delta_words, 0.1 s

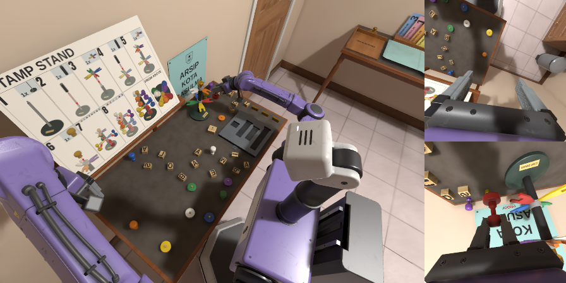R 82 773 916, -62 64 44, -58 0 -82, 26. L -250 477 135, 0 100 0, -41 0 -91, 94. Base. Camera 1673, 6 81 58, 100 -8 0

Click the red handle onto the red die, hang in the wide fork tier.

R left 1 down 1 near 5 close 26 L right 0
